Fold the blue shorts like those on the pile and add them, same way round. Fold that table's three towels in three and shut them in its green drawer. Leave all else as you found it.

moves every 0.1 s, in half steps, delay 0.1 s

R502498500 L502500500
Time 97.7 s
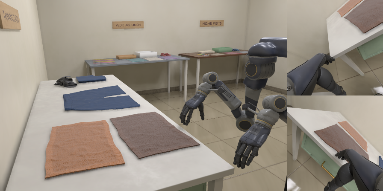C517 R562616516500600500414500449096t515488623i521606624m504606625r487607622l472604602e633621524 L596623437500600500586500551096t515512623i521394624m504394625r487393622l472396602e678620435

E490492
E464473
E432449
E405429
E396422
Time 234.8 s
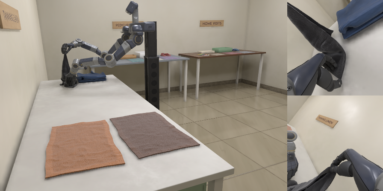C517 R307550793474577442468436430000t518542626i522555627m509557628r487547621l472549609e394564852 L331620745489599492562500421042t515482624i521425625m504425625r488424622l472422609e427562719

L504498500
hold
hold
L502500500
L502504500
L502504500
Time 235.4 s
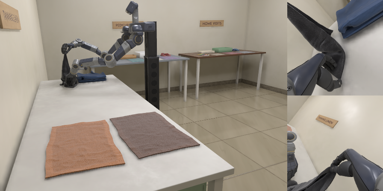C517 R307550793474577442468436430000t518542626i522555627m509557628r487547621l472549609e394564852 L331620746489599491562500421042t515482624i521425625m504425625r488424622l472422609e427562719

L502504498
L502506498
hold
hold
L504506499i500499501
hold
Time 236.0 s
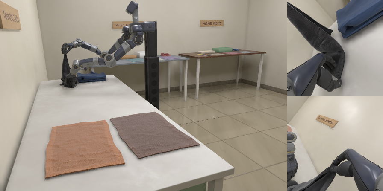C517 R307550794474577442468436430000t518542626i522555627m509557628r487547621l472549609e394564852 L331621746489599492562501421041t515482624i521426625m504425625r488424622l472422609e427562720

Li500498501
hold
L502508496
Li501497500
hold
L504506499
Li500497501
hold
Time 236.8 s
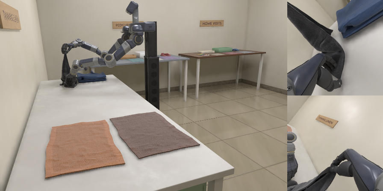C517 R307550793474577442468436430000t518542626i522555627m509557628r487547621l472549609e394564852 L331621746489599492562501421042t515482624i521426625m504425625r488424622l472422609e427562720

hold
Li500496501
Lt500495500i500504500m500504500r500505500l500505500
Li500505500
Li500506500m500504500r500505500l500505500
Lt500496500m500504500r500505500l500505500
Lt500496500i500506500m500504500r500505500l500505500
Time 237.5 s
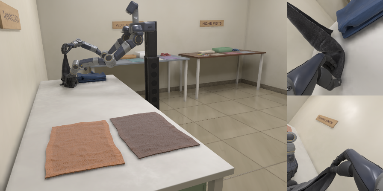C517 R307550794474577442468436430000t518542626i522555627m509557628r487547621l472549609e394564852 L331621746488599492562501421033t515477624i521429626m504429625r488429622l472427609e427562720

Li500506500m500504500r500505500l500505500
L506508497t500496500i500506500m500504500r500505500l500505500
Lt500496500i500506500m500504501r500505500l500506500
Lt500496500i500506499m500504500r500505500l501506500
L505510495t500496500i500507500m500505500r500505500l501506500
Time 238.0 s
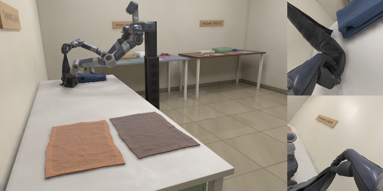C517 R307550794474577442468436430000t518542626i522555627m509557628r487547621l472549609e394564852 L331621746488599492562501421021t515472624i521435626m504435625r488437622l472436609e427562720

Lt500496500i500506500m500505500r500505500l500506500
L506508497t500496500i500505500m500505500r500505500l500505500
Lt500496500i500506500m500505500r500505500l500505500
Lt500495500i501506500m500505500r500505500l500506500
Lt500495500i501506500m500505500r500505500l500506500
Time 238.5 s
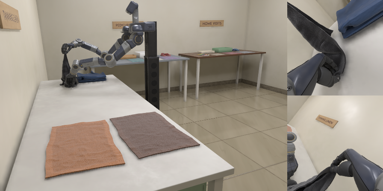C517 R307550794474577442468436430000t518542626i522555627m509557628r487547621l472549609e394564852 L331621746488599492562501421008t515466624i520443626m504443625r488445622l472444609e427562720

Lt500495500i500507499m500505500r500505500l500506500
Lt500494500i500502500m500506500r500505500
Lt500493499i500501499m500506499r500504500
L507508495t500497499m500507499
Lt501480493i499513496m501507497
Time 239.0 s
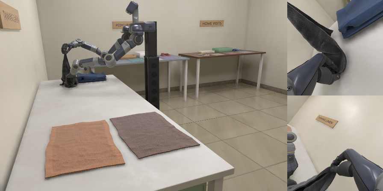C517 R307550794474577442468436430000t518542626i522555627m509557628r487547621l472549609e394564852 L331621746488599492562501421002t516464626i521446626m504448627r488452622l472451610e427562720

Lt503465484i498521492m501510494
Lt506454474i497527487m501512492
Li497527487m501513492
Lt506454473i497527486
hold
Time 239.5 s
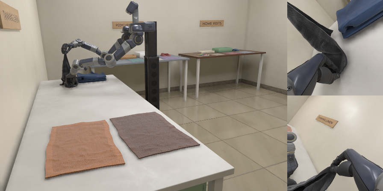C517 R307550794474577442468436430000t518542626i522555627m509557628r487547621l472549609e394564852 L331621746489599492562501421000t516462625i521448626m504451625r488453622l472451610e427562720

Lm500512494
hold
hold
hold
hold
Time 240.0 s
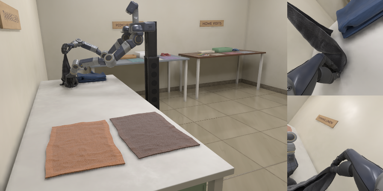C517 R307550794474577442468436430000t518542626i522555627m509557628r487547621l472549609e394564852 L331621746489599492562501421000t516462625i522448626m504453625r488453622l472451610e427562720

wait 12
R502496498 L507496495
L509484489
R502492496 L508466483
R505490495 L508452481500498500500i496529485
R507490495 L511446479
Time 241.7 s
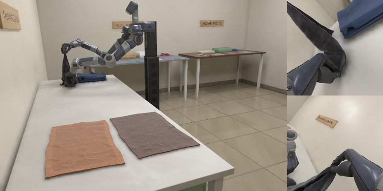C517 R307549793474577442468436430000t518542626i522555627m509557628r487547621l472549609e393563852 L332614742489599491562500422000t516460625i522447627m505460621r488453622l472451610e428561716

R507492495 L513448477500498500500
R505490493 L511450475504496500500
R505490491502500500500 L512452471508492503500
R507490491 L514454469507492505500
R509490491502500498500 L516456470507492505500t505457474
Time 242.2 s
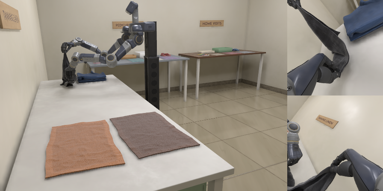C517 R308547791474577442468437430000t518542626i522555627m509557628r487547621l472549609e393563852 L334601735487599495566505425000t516460625i522446627m505460621r488453622l472451610e432561710

R511490491504500499500 L516456468509492505500
R511492489 L516456466509492505500e519498474
R509492489502500498500 L516458466509492505500
R509490489502500498500 L517458464509490505500
R512490487504500499500 L517458464509490505500
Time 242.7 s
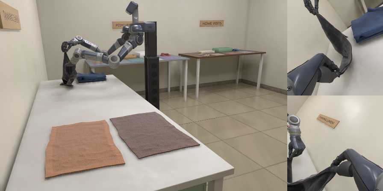C517 R310545788475579445467439428000t518542626i522555627m509557628r487547621l472549609e392562851 L338589726482598502572515432000t516457624i522445627m505459621r488453622l472451610e439562703

R514492488 L517458464507492505500
R512492487502500500500 L517458464507492505500
R511492489502500498500 L517460464507492505500
R511492489502500498500 L517460464509492505500
R512494487502500500500 L516458466509492505500
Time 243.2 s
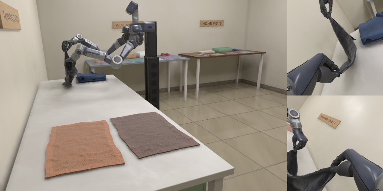C517 R313543784476581447466442426000t518542626i522555627m509557628r487547621l472549609e392561850 L342578716477597509576524439000t516456624i523444627m505459621r488453622l472451610e444562699

R512496487502500500500 L516458466507492505500
R511496489 L516460466505492505500
R513496490 L518460466505492507500e514492484
R513496490 L518460466507494507500e514490484
R514496488 L519460464507494507500i495532484
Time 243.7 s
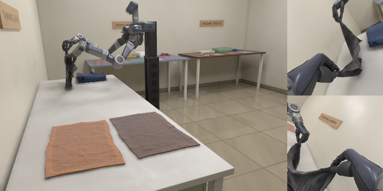C517 R316543781476582448466442426000t518542626i522555627m509557628r487547621l472549609e392562849 L346567706471595513578532447000t516456624i523444627m505459621r488453622l472451610e448561695

R514498488 L518460466507494507500
R513498490 L518458466505494507500
R513496490 L520458466505492505500
R514496488 L520460466507492507500
R514498488 L520462466507494507500
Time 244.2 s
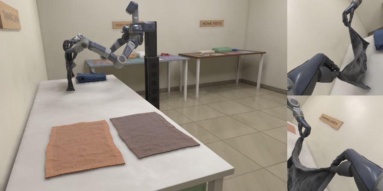C517 R319542777476582448466442426000t518542626i522555627m509557628r487547621l472549609e393563847 L350556696464592517580540455000t516455624i523444627m505459621r488453622l472451610e451560692

R514498488 L520462466505494507500
R514498488 L521460464505492507500
R516498488 L522460466507492507500
R515498490 L522462468507494507500
R513498492 L517470474505496505500
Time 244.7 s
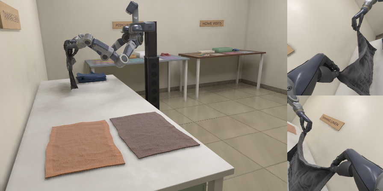C517 R322542773476582448466442426000t518542626i522555627m509557628r487547621l472549609e394565846 L355546687457588520579548462000t516455624i523444627m505459621r488453622l472451610e454558689

R509498495 L512478481504496502500
R504498499 L507488491
hold
hold
hold
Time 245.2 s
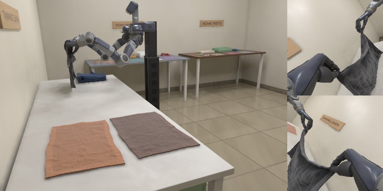C517 R323542772476582448466442426000t518542626i522555627m509557628r487547621l472549609e394565846 L357543684455587521579549465000t516455623i523444627m505459621r488453622l472451610e455557688

hold
hold
R503498504 L501498506
hold
hold
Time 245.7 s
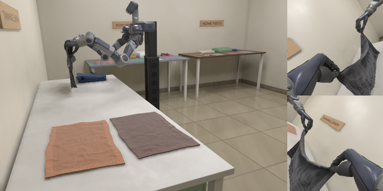C517 R323542772476582448466442426000t518542626i522555627m509557628r487547621l472549609e394565846 L357543684455587521579549465000t516455623i523444627m505459621r488453622l472451610e455557688

hold
hold
hold
hold
hold
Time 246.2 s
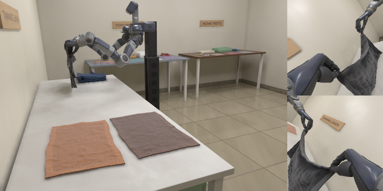C517 R323542772476582448466442426000t518542626i522555627m509557628r487547621l472549609e394565846 L357543684455587521579549465000t516455623i523444627m505459621r488453622l472451610e455557688

hold
hold
hold
hold
hold
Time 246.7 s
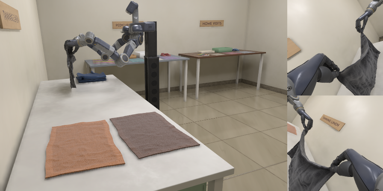C517 R323542772476582448466442426000t518542626i522555627m509557628r487547621l472549609e394565846 L357543684455587521579549465000t516455623i523444627m505459621r488453622l472451610e455557688

hold
hold
hold
hold
hold
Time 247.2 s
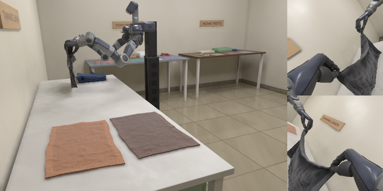C517 R323542772476582448466442426000t518542626i522555627m509557628r487547621l472549609e394565846 L357543684455587521579549465000t516455623i523444627m505459621r488453622l472451610e455557688

hold
hold
hold
hold
hold
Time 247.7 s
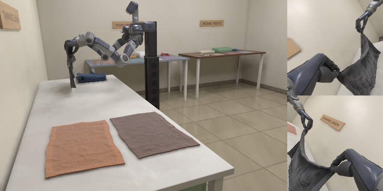C517 R323542772476582448466442426000t518542626i522555627m509557628r487547621l472549609e394565846 L357543684455587521579549465000t516455623i523444627m505459621r488453622l472451610e455557688

hold
hold
hold
hold
hold
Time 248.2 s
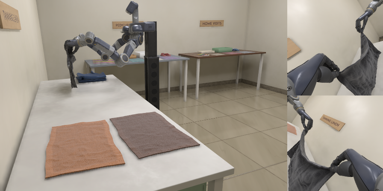C517 R323542772476582448466442426000t518542626i522555627m509557628r487547621l472549609e394565846 L357543684455587521579549465000t516455623i523444627m505459621r488453622l472451610e455557688

B499503500
B498508501
B495516502
B493524502
B491531503
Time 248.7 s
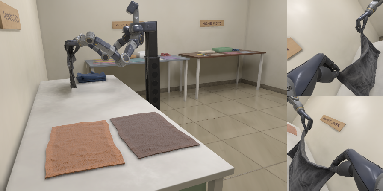C517 R326542767476582447466442426000t518542626i522555627m509557628r487547621l472549609e398565840 L360543679455587520580549465000t516455623i523444627m505459621r488453622l472451610e459557683

B489537504
B487543504
B486549504
B485554505
B483558506
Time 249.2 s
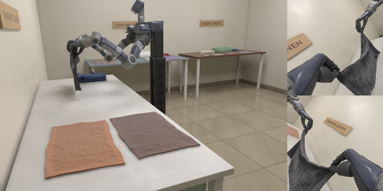C517 R341542742477582447468442425000t518542626i522555627m509557628r487547621l472549609e411565816 L376543655455587520580549466000t516455623i523444627m505459621r488453622l472451610e474557660

B482561506
B482563506
B481564506
Lt506462476 B481565507
B481565507
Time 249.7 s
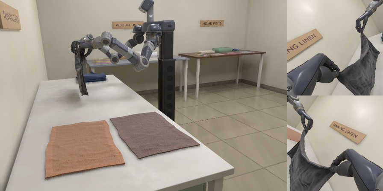C517 R362542707478582447469442424000t518542626i522555627m509557628r487547621l472549609e430565784 L400543621454587519581549468000t516455623i523444627m505459621r488453622l472451610e497557629

B481564506
B482562506
B483559506
B484555505
B485551505
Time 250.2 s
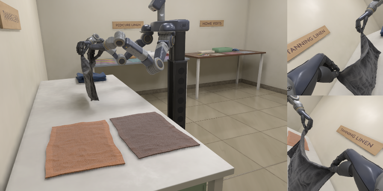C517 R383542675479582446471443423000t518542626i522555627m509557628r487547621l472549609e449565753 L423543589454587518582549470000t516455623i523444627m505459621r488453622l472451610e520557600

B486546505
B488540504
B490533503
B493527502
B495520502
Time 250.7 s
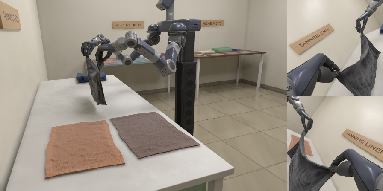C517 R397542655480582446472443423000t518542626i522555627m509557628r487547621l472549609e461565734 L437543570454587517582549471000t516455623i523444627m505459621r488453622l472451610e534557582

B497512501
hold
hold
L501496506
hold
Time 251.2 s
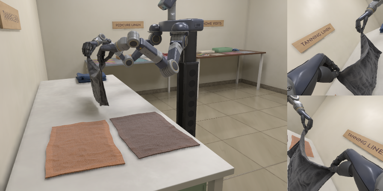C517 R398542653480582446472442423000t518542626i522555627m509557628r487547621l472549609e463565732 L439543568454587517582549471000t516455623i523444627m505459621r488453622l472451610e536557580

hold
hold
hold
hold
hold
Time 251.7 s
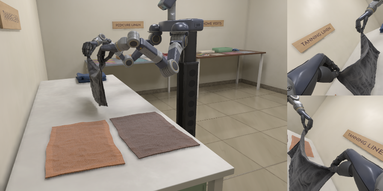C517 R398542652480582446472442423000t518542626i522555627m509557628r487547621l472549609e463565731 L439543567454587517582549471000t516455623i523444627m505459621r488453622l472451610e536557579

hold
hold
hold
hold
hold
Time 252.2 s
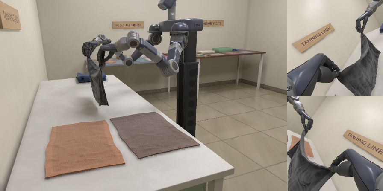C517 R398542652480582446472442423000t518542626i522555627m509557628r487547621l472549609e463565731 L439543567454587517582549471000t516455623i523444627m505459621r488453622l472451610e536557580

hold
hold
hold
hold
R494498507 L493498505
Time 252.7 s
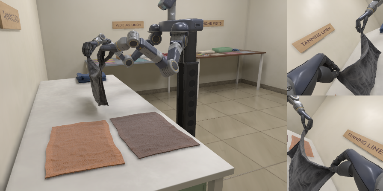C517 R398542652480582446472442423000t518542626i522555627m509557628r487547621l472549609e463565731 L439543567454587517582549471000t516455623i523444627m505459621r488453622l472451610e536557580

R485500513 L482498508
R473500521500502500500 L468500514500502500500
R466502526 L462500517
R464500527500502500500 L457500518500502500500
R464500527500502500500 L458498516498504502500
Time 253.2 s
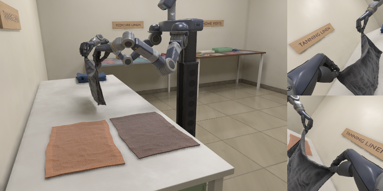C517 R390542657480582446471443423000t518542626i522555627m509557628r487547621l472549609e461562733 L430543570454587518582549470000t516455623i523444627m505459621r488453622l472451610e530554580

R464500527500504500500 L458498516
R464500527 L460500516
R464502527500502502500 L460500516500502500500
R464500525500502502500 L458498516
R464500525500504500500 L458498516500502502500
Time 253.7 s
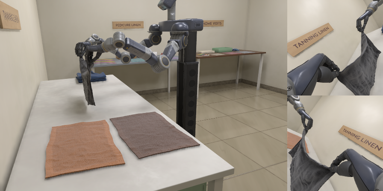C517 R380543664478582447470442424000t518542626i522555627m509557628r487547621l472549609e458557734 L418544574454587519581549468000t516455623i523444627m505459621r488453622l472451610e522549583

R464500527 L460500516500502502500
R464502527500502500500 L460498516500502500500
R464500525500502500500 L458498516500502500500
R464500525500504500500 L458498516500502502500
R464500525 L460500516500502502500
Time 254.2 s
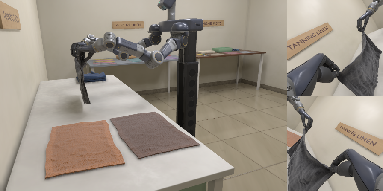C517 R369544671477582447467443425000t518542626i522555627m509557628r487547621l472549609e454549735 L405544578454587520580550466000t516455623i523444627m505459621r488453622l472451610e513543587

R464500525 L460500516500502502500
R466500526500502502500 L460498514498502500500
R473500521500504502500 L469498512498502500500
R483500515 L480498510
R492498509 L492498507
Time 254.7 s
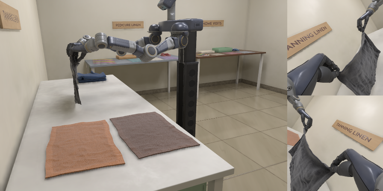C517 R359544676476582447466442426000t518542626i522555627m509557628r487547621l472549609e451540735 L395545581455587520579550464000t516455623i523444627m505459621r488453622l472451610e504534592

hold
hold
hold
L504500501
hold
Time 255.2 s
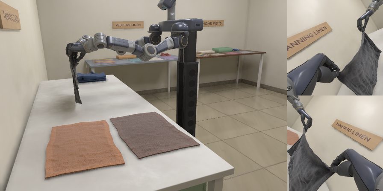C517 R359544677476582448466442426000t518542626i522555627m509557628r487547621l472549609e450539735 L395544581455587520579550464000t516455623i523444627m505459621r488453622l472451610e504534592

R506498499
hold
R506500499
hold
hold
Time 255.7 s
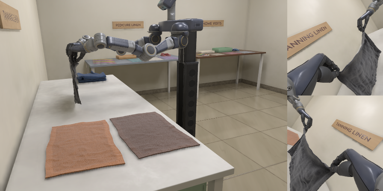C517 R359545676476582448466442426000t518542626i522555627m509557628r487547621l472549609e450540735 L395544581455587520579550464000t516455623i523444627m505459621r488453622l472451610e504534592

hold
hold
hold
hold
hold
